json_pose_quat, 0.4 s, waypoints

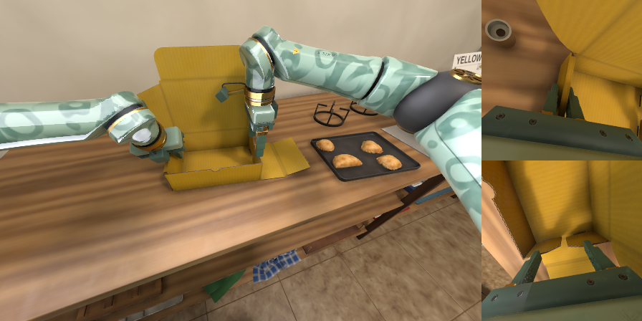R 587 -108 83, -1 0 -100, 100 0 -1, 82. L 612 129 42, 48 -9 -87, 1 -99 10, 15. Base. Camera 234 -12 367, 70 -11 -70, -15 -99 0
{"right": {"position": [0.587, -0.108, 0.083], "rotation": [0.001, -0.706, -0.709, 0.003], "gripper": 0.082}, "left": {"position": [0.612, 0.129, 0.042], "rotation": [0.049, 0.967, 0.019, 0.249], "gripper": 0.015}, "base": [0.000, 0.000, 0.000]}

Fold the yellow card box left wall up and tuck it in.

{"right": {"position": [0.587, -0.109, 0.075], "rotation": [0.000, -0.705, -0.709, 0.005], "gripper": 0.083}, "left": {"position": [0.614, 0.129, 0.037], "rotation": [0.002, 0.969, 0.007, 0.247], "gripper": 0.007}}
